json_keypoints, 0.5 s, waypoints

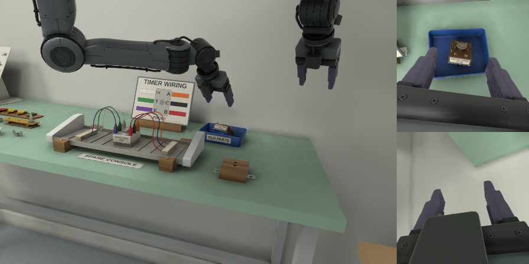R 460 -244 245, 61 -11 -79, 18 98 0, 64. L 531 57 139, 67 -10 -74, -14 -99 0, 76. Base. Camera -361 -261 309, 88 38 -30, 42 -90 7
{"right": {"points": [386.8, -230.5, 339.4, 452.2, -285.3, 245.1, 467.0, -202.1, 244.9]}, "left": {"points": [451.2, 68.9, 227.9, 524.3, 9.9, 139.2, 537.6, 105.0, 138.9]}, "base": [0.0, 0.0, 0.000]}

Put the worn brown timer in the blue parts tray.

{"right": {"points": [386.8, -230.6, 339.3, 452.3, -285.6, 245.1, 467.1, -202.4, 244.7]}, "left": {"points": [433.2, 71.2, 268.0, 506.4, 12.3, 179.2, 519.5, 107.4, 178.9]}, "base": [-0.2, 0.2, 0.000]}
